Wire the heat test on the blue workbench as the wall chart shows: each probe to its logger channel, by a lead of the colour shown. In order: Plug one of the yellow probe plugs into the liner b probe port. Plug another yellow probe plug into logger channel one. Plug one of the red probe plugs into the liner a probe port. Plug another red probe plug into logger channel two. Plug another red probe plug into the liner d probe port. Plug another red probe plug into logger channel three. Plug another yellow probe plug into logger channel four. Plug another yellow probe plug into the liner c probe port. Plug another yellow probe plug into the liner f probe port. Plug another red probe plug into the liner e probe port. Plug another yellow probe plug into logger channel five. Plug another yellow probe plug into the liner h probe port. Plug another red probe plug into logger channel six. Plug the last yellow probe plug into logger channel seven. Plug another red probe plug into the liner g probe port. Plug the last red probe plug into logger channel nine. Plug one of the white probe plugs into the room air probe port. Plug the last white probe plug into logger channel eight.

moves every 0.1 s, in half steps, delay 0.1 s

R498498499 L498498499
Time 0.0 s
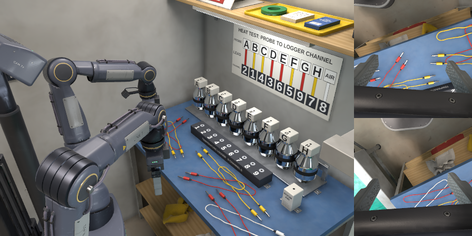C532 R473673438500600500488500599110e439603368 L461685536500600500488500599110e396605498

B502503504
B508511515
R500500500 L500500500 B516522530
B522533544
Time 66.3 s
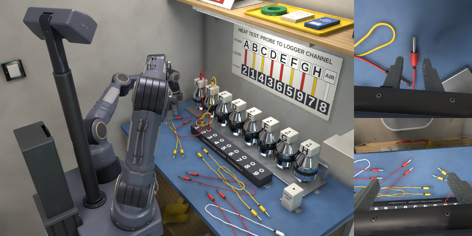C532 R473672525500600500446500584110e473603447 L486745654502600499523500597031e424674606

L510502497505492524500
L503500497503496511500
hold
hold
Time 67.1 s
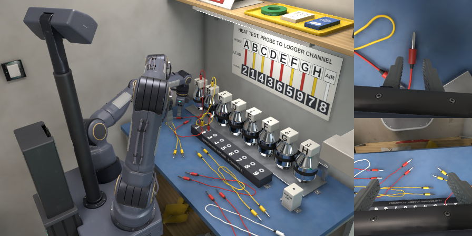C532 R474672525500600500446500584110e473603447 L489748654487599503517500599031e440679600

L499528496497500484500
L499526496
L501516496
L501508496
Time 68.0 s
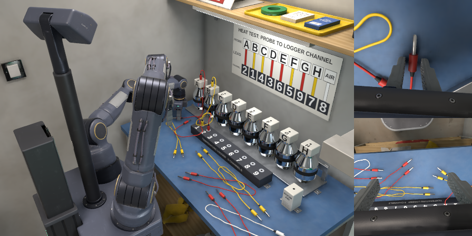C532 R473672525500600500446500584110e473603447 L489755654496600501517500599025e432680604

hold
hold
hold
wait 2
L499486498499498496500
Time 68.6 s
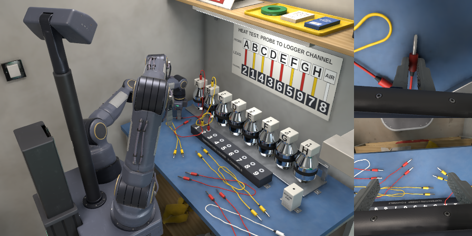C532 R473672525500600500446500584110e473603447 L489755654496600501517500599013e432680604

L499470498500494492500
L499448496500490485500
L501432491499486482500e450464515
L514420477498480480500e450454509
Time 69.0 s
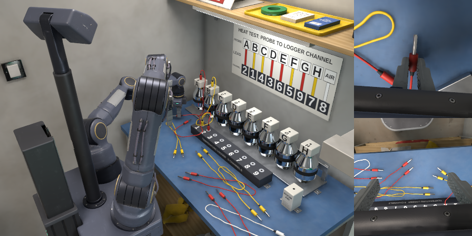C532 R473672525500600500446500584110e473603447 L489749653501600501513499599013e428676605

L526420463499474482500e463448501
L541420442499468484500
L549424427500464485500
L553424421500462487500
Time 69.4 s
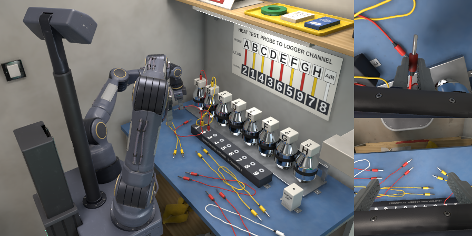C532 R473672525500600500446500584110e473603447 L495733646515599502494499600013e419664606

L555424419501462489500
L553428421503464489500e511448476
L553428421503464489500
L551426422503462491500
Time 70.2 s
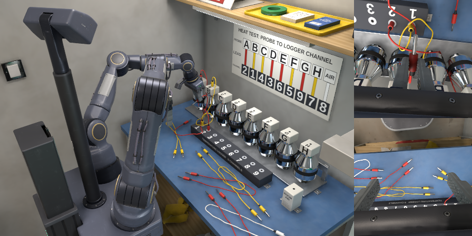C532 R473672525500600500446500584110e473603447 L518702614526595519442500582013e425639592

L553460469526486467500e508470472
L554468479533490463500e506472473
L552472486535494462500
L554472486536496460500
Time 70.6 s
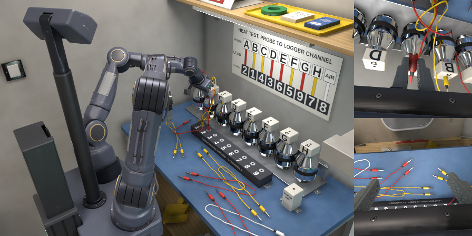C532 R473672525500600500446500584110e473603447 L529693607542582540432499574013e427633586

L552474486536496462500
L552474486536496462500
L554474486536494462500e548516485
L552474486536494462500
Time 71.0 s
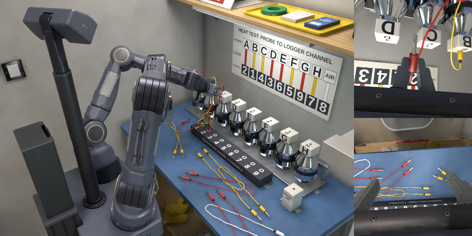C532 R473672525500600500446500584110e473603447 L541688604560554559430499571013e433630580

L554476486538494461500
L554480492536496466500
L554488500531496472500
L552504513521494481500
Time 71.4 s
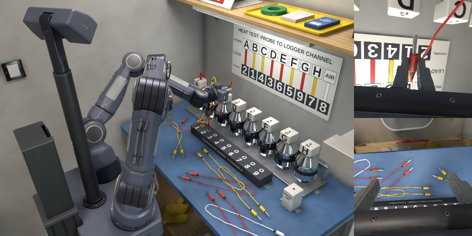C532 R474672525500600500446500584110e473603447 L553684602567520572427500568013e446637577

L551518522513494488500
L538524522508496491500
L526526517505496496500
L514520510
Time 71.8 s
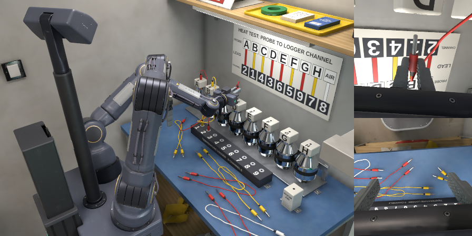C532 R474672525500600500446500584110e473603447 L564687606565504576424500565013e457648575

L505512503
hold
hold
hold
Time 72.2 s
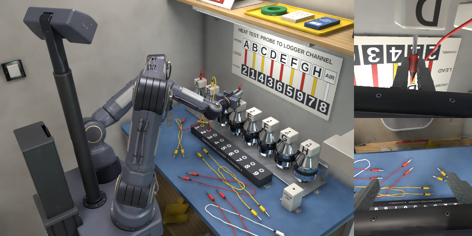C532 R474672525500600500446500584110e473603447 L566690607565503576424500565013e460652574

hold
hold
hold
hold
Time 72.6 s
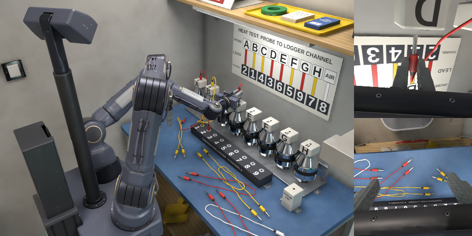C532 R474672525500600500446500584110e473603447 L566690607564503576424500565013e460652575

hold
L498500499
L498506499
L499510498
L499510498
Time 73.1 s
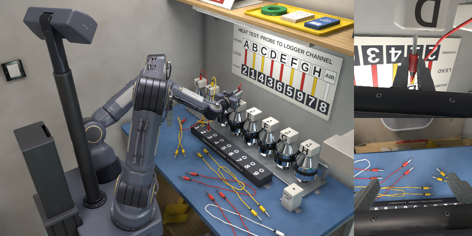C532 R474672525500600500446500584110e473603447 L566691607564503576424500565013e460652575

L499508498
L498510499
L498510499
hold
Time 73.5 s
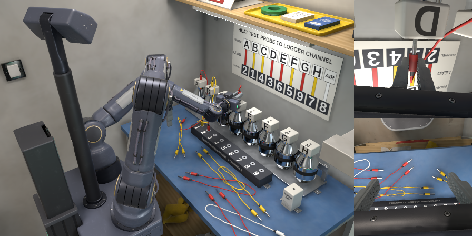C532 R474672525500600500446500584110e473603447 L566693607564503576424500564013e460653575

L499498498500500500500
L500498500
hold
hold
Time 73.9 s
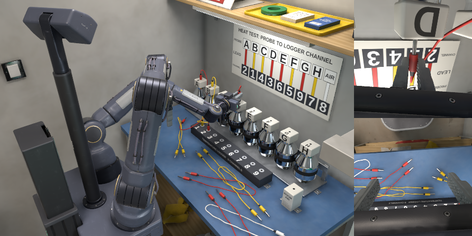C532 R474672525500600500446500584110e473603447 L566693607564503577423500564013e461653574

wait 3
L499498498500500500500
hold
L498502499
L498506499
L498512499
L499516498
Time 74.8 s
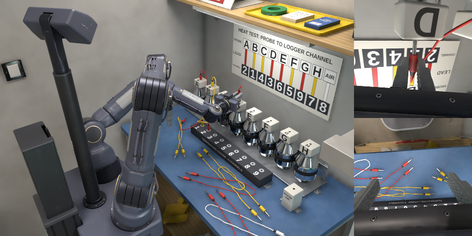C532 R473672524500600500446500584110e473603447 L566693607564502577423500564013e461654575

L500520500
L500490500500500500500
hold
hold
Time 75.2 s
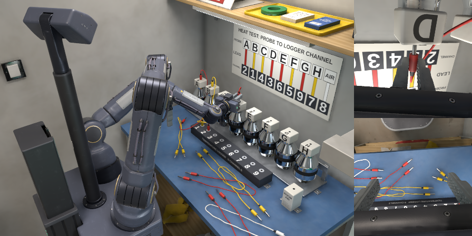C532 R474673525500600500446500584110e473603447 L566694607564503577423500564013e461654574

hold
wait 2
L499502498
L499504498
hold
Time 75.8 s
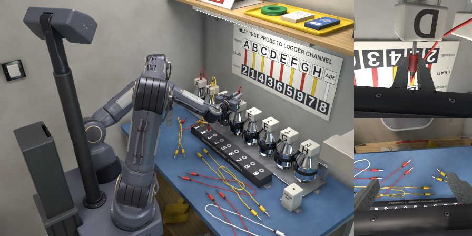C532 R473672525500600500446500584110e473603447 L566694607564502577423500564013e461654574

hold
hold
L500500500
L500506500
L499510498
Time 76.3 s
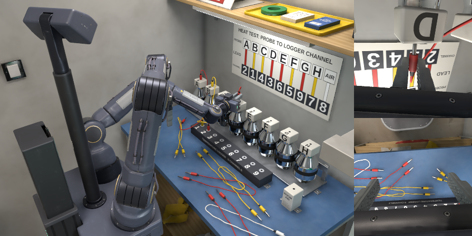C532 R473672525500600500446500584110e473603447 L566695607564503577423500564013e461654574

L499510498
L499514498e506500492
L500518500e508496485
L500522500
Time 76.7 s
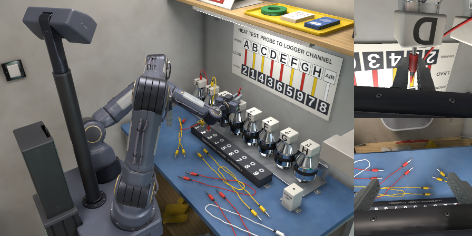C532 R473672524500600500446500584110e473603447 L566696607564501577423500564013e462654574

L500526500
L500530500
L500534500
L502540499
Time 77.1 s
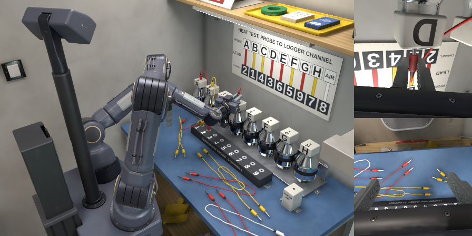C532 R473672524500600500446500584110e473603447 L565696607564499577423500564013e463654572

L502544499494502506500
L499544498
L499534496e506506494
L499520496e508502491
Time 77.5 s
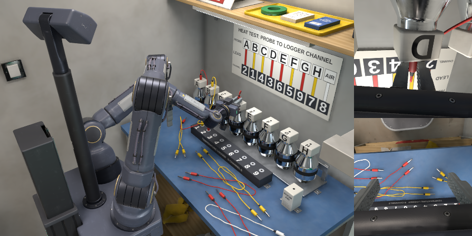C532 R474673525500600500446500584110e473603447 L566701607564501577423500564013e463656572

L499518496
hold
hold
L499508498499500502512
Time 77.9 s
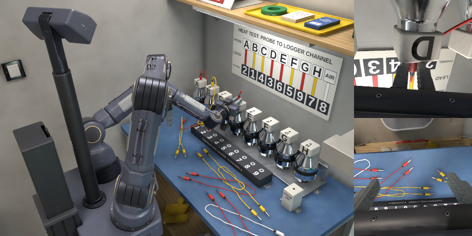C532 R473672525500600500446500584110e473603447 L566701607564501577423500564013e464656571

L498500499500500500500
L493498492
L484496482
L471490467
L462490457
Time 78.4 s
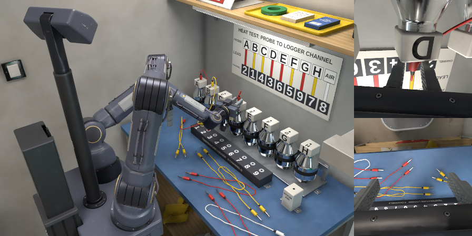C532 R474672525500600500446500584110e473603447 L565701606564501577423500564025e464655571

L458490452
L461492453
L469494461
L480496477
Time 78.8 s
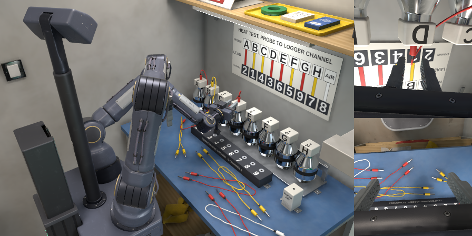C532 R473672525500600500446500584110e473603447 L556699596564501576424500564025e461648570

L488496489
hold
hold
L499500498
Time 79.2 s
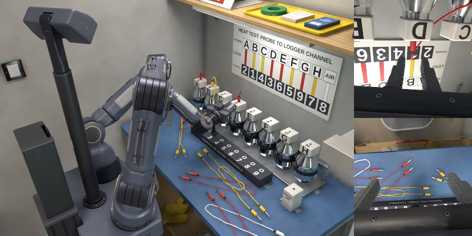C532 R474672525500600500446500584110e473603447 L554698593564501577423500564025e461647569

hold
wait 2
L500500500
hold
hold
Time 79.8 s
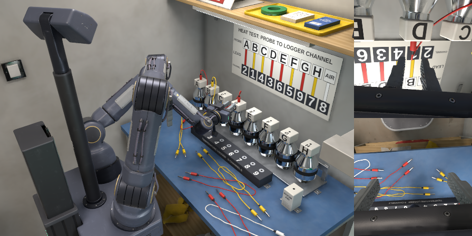C532 R474672525500600500446500584110e473603447 L554699593564501577423500564025e461647569

L498498499
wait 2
L496500501501500502500
L495502504504500505500
L492504509505498511500e496504507
L491506513507498515500e493504512
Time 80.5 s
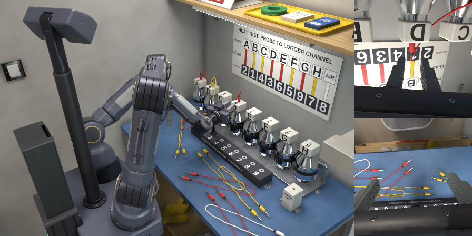C532 R474672525500600500446500584110e473603447 L553699594564501577423497564025e461647569

L489508518508496519500e493504512
L486512523509496522500e493502512
L483514526511496528500e491502513
L482516529512496532500e488502516
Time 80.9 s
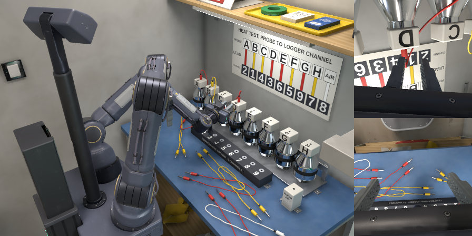C532 R474672525500600500446500584110e473603447 L551702598561506579423481561025e459648572

L478518532513496536500e487504519
L477520534514498540500e486504521
L473522535515500542500e484504522
L469524537516500545500e482504522
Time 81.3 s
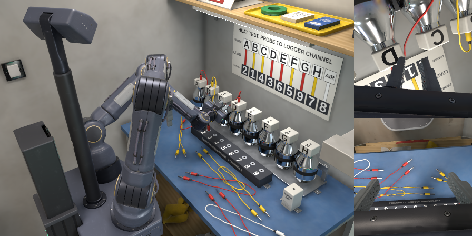C532 R474672525500600500446500584110e473603447 L547706605557515581431455557025e456648576

L468524539517500549500e482504522
L468526539516502552500e480504525
L465526538514504554500e478504525
L464528538513506557500e476504524
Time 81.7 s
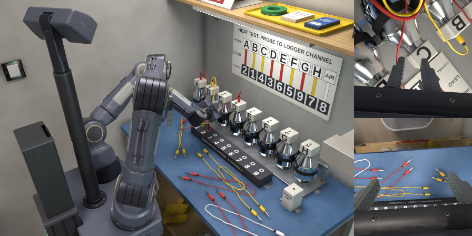C532 R474672525500600500446500584110e473603447 L540712614550525583454427550025e452648581

L462526539513510557500e474504525
L461526537513512557500e472502525
L459526536514514559500e472504525
L458528534512516559500e472504523
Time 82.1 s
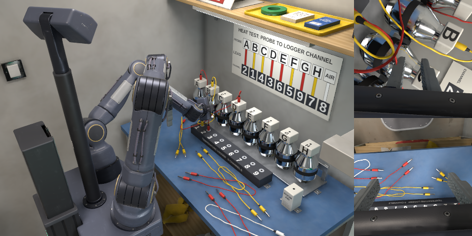C532 R473672525500600500446500584110e473603447 L532718622543537582493411544025e446649586

L456526532509520558500e469502522
L457524530509522556500e469502522
L455526530509524558500e469504522
L458524527508524554500e470504519
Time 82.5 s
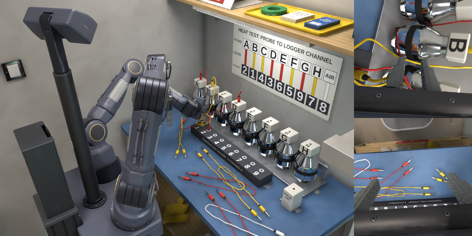C532 R473672525500600500446500584110e473603447 L523724630537548579537414535025e440649591

L458522525508526554500e468504520
L459518523507528550500e468502518
L460518520504528547500e469502516
L460516520504528547500e469502516
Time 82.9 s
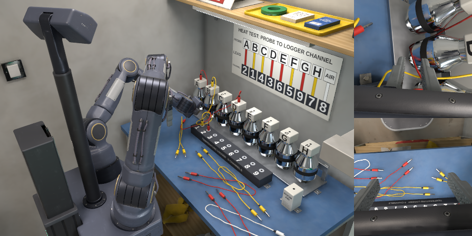C532 R473672525500600500446500584110e473603447 L514729635532558575573434520025e433650595

L463514517505530543500e471504515
L465512517504530541500e471502513
L467514514503530537500e472502511
L468510512502528535500e474500510
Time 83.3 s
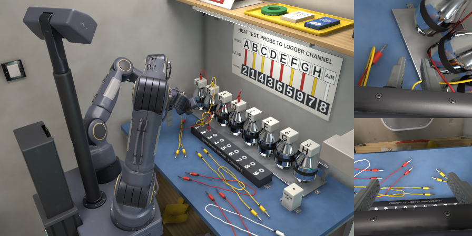C532 R473672525500600500446500584110e473603447 L507733640528565570592460501025e426650598

L469508509503528530500e476500509
L474506510502526527500e477500507
L476506509501524525500e481502506
L480506508503522522500e483502505
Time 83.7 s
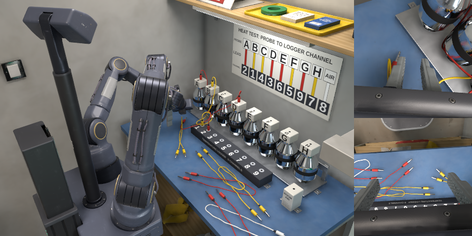C532 R473673525500600500446500584110e473603447 L501735642527571566596481481025e421650600

L483504505502520520500e485502505
L484502503501516516500e487502504
L486500502502514512500e489500503
L488500502501512510500e490500503
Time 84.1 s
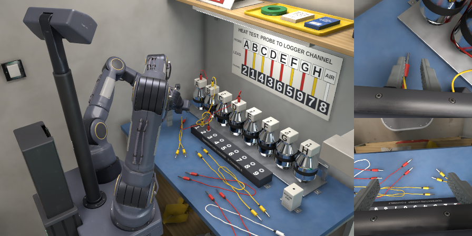C532 R473672525500600500446500584110e473603447 L497736644526573563594495468025e417650601

L490500503502510508500
L494500500502506506500
hold
L499498498
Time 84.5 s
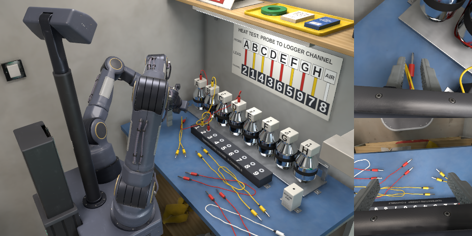C532 R473672525500600500446500584110e473603447 L495737644525574562592500462025e415649601

hold
hold
L506508498
L512518498
L519530500
